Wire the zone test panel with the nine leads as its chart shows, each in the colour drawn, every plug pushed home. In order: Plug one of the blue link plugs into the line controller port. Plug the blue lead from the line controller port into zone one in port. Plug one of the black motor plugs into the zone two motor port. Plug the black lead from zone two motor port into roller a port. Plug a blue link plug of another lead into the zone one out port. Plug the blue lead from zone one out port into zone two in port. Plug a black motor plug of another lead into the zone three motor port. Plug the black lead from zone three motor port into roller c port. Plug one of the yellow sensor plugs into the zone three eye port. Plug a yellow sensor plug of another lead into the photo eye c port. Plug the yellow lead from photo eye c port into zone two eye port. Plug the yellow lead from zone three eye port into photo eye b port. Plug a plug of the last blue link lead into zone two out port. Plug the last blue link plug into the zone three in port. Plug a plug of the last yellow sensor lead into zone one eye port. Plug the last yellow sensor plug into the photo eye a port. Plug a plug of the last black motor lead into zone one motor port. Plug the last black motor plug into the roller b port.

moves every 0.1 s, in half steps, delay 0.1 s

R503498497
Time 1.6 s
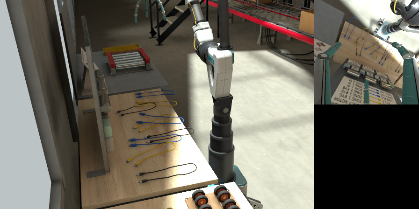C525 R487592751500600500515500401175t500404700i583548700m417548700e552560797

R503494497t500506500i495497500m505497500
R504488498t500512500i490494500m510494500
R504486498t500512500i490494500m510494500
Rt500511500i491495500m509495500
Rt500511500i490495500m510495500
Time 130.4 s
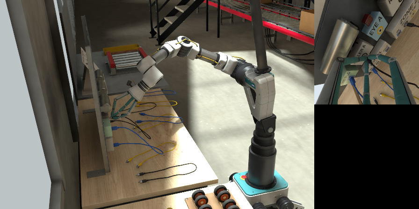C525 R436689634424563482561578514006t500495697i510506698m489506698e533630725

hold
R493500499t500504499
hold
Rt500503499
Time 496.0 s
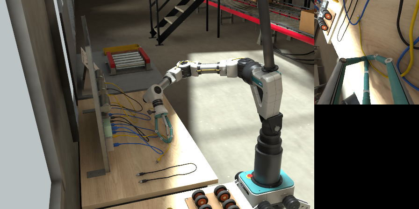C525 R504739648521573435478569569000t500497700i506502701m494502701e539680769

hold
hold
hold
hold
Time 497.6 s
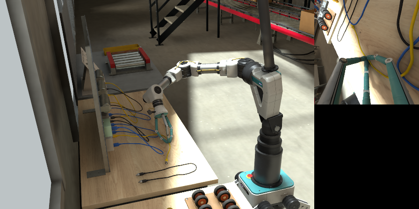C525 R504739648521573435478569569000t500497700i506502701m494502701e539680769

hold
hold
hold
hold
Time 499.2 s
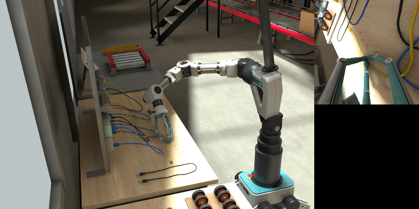C525 R504739648521573435478569569000t500497700i506502701m494502701e539680769

R503494492t500508496i487494494m512494494
R504492490t500498498i497499497m502500497
R504492490t500490499i505504498m495504498
R506494474498504501500t500490500i507505499m493505499
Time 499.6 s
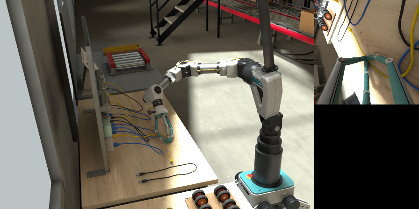C525 R505738647521573435478568570003t500493699i507504699m492503699e539679769

R512496454497510499500i507505500m494505500e492498481
R515498436496514500500i503502500m497502500e492498475
R517498426496516500500i501500500e489496468
R516498424496516500500m501499500
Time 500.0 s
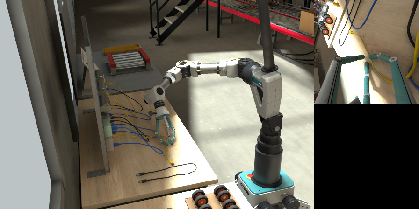C525 R506738638517572432483570570017t500486699i513508699m487508699e537678765

R515500425496514500500
R511500426496512500500
R512498428496508500500
R508498430494506500500i500500501
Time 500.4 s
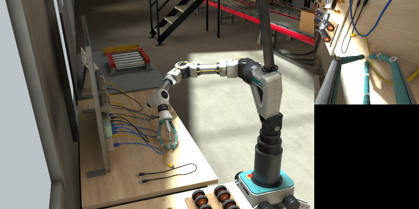C525 R507738626513570430488571569016t500486699i513507699m488507699e535678758

R507498432493506499500
R507500432493506499500
R507500439496506500500
R506500456
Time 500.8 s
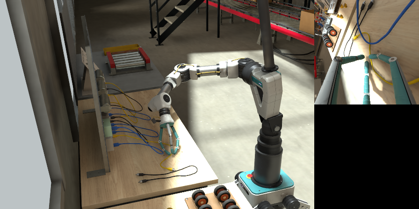C525 R508738615511567427491574567015t500486699i513507700m488507699e534680750

R504498477498502501500
hold
hold
hold
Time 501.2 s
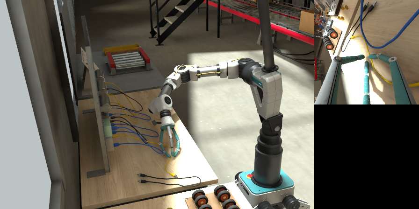C525 R508738612510567426491574566015t500486699i512507700m488507699e534680748

R504498498
Ri500500499
hold
hold
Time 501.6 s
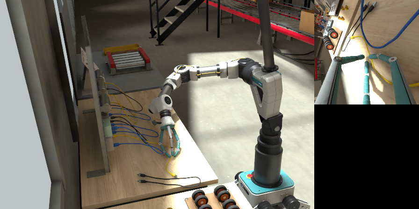C525 R508738612510567426491574566015t500486699i513507699m488507699e534680748

hold
hold
hold
hold
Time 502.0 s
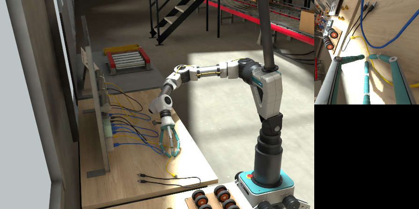C525 R508738612510567426491574566016t500486699i513507699m488507699e534680748

hold
hold
hold
hold
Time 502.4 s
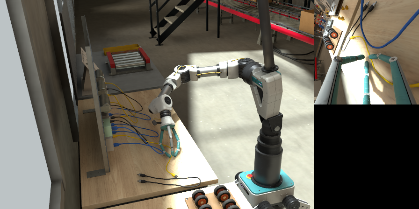C525 R508738612510567426491574566016t500486699i513507699m488507699e534680748

hold
hold
hold
hold
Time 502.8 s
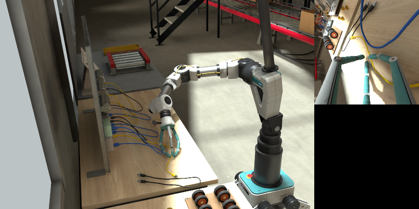C525 R508738612510567426491574566016t500486699i513507699m488507699e534680748

hold
R501504497t500504500i497499500m503498500
R499510498t500505500i497498500m504498500
R499512498t500505500i497498500m504498500
R500508500t500505500i497499501m504498500
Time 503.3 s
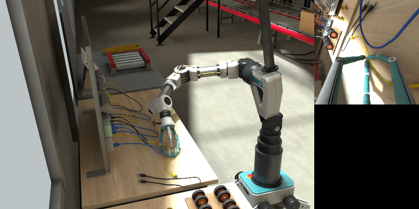C525 R508739612510567426491575566007t500491699i510504698m491505699e534681748

R502506499t500505500i497500501m504498500
Rt500505500i497500501m504499500
Rt500505500i496500501m504498500
R503502503t500506499i496500500m504498500
R506500515502498499500t500507499i495500500m505498500
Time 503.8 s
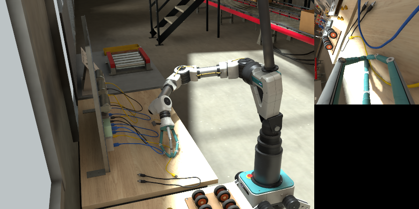C525 R508739612510566426491575566000t500495701i507502700m494503700e534682748

R507496534502494499500i494499500m506497500
R510494556504490500500m507497499
R511494573504488500500i492498499e509496553
R511496580505486502500i494499497m507496497
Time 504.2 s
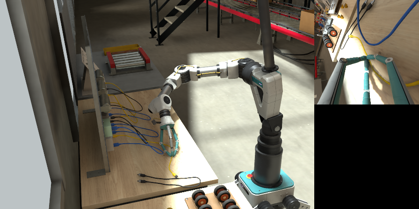C525 R509739618513567427489574566000t500495701i507502701m495503702e535681754

R511498580504484500500t500511496i488495495m512493495
R508498579504482500500t500515494i483492493m517490492
R505500576502480499500i483492493
R502500573502478499500
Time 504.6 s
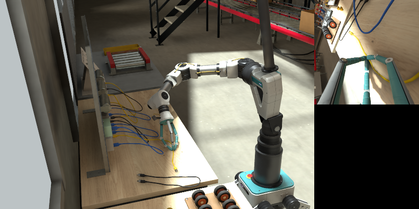C525 R510739632519569430482572567000t500496701i506502701m496503701e537681763

R499502572500478500500
R499502567500478500500
R499502561500480500500
R498502544503486501500
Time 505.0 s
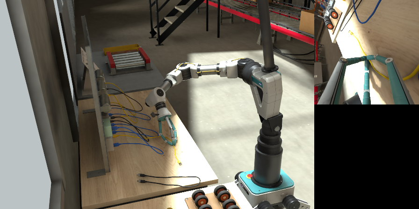C525 R510739644527569433474573564000t500496701i506502701m496503701e539683769

hold
hold
hold
R502502499500500500500
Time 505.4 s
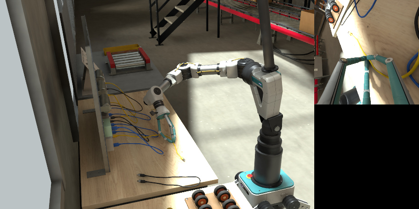C525 R510739648530569434471572563000t500496701i506502700m496503701e539683769

hold
hold
hold
hold
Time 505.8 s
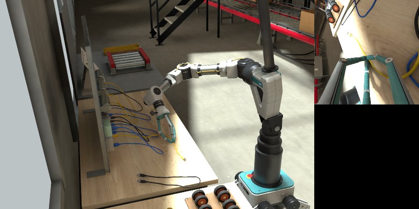C525 R510739648530569434471572563000t500496701i506502700m496503701e539684770

hold
hold
hold
hold
